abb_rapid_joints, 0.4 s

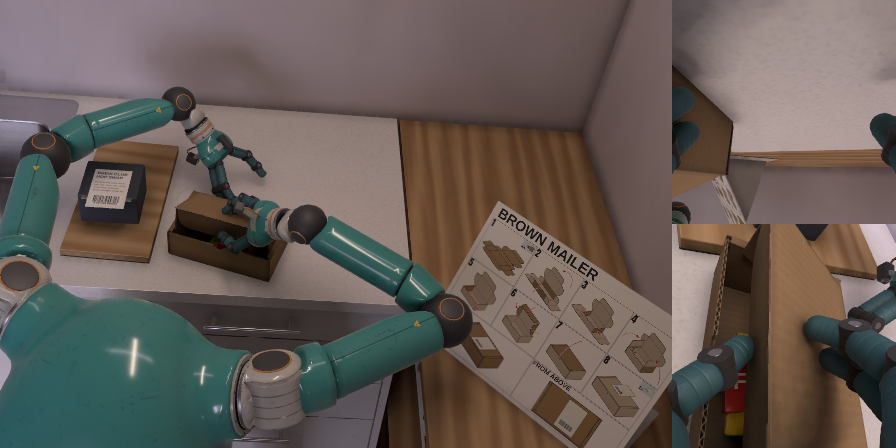R joints 99 70 -54 128 85 -43 68, 462 16 1011, 28 79 -55, 85 6 52, 35, tips 0 -27 145, 12 21 146, -12 30 147. L joints 113 54 -77 65 -44 68 25, 634 50 951, -3 -70 -71, 100 -5 0, 109, tips 0 64 146, 12 -62 147, -12 -62 147. Torso joints 381. Base. Camera -697 -504 2246, 70 18 -69, 34 -94 9
T_ROB_R: MoveAbsJ [98.7,70.4,-53.6,128.4,85.2,-43.5,67.7], vmax, fine, tool0;
T_ROB_R: g_MoveTo 35.2;
T_ROB_R: Set_thumb [0.0,-27.0,145.3];
T_ROB_R: Set_index [11.5,21.0,146.0];
T_ROB_R: Set_middle [-11.5,29.5,146.7];
T_ROB_L: MoveAbsJ [113.3,54.1,-77.5,64.7,-44.5,67.6,24.9], vmax, fine, tool0;
T_ROB_L: g_MoveTo 109.2;
T_ROB_L: Set_thumb [0.0,63.9,145.9];
T_ROB_L: Set_index [11.5,-62.4,146.6];
T_ROB_L: Set_middle [-11.5,-62.3,146.8];
Set_torso [380.9];
Set_base [0.0,0.0,0.0];

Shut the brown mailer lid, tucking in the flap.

T_ROB_R: MoveAbsJ [97.9,70.1,-54.1,128.6,84.0,-43.2,68.1], vmax, fine, tool0;
T_ROB_R: g_MoveTo 23.2;
T_ROB_R: Set_thumb [0.0,-23.3,144.6];
T_ROB_R: Set_index [11.5,20.3,146.2];
T_ROB_R: Set_middle [-11.5,22.1,145.4];
T_ROB_L: MoveAbsJ [113.3,54.1,-77.5,64.5,-44.5,67.7,24.8], vmax, fine, tool0;
T_ROB_L: g_MoveTo 109.1;
T_ROB_L: Set_index [11.5,-62.0,146.6];
T_ROB_L: Set_middle [-11.5,-62.8,146.7];
Set_base [0.2,0.1,0.0];
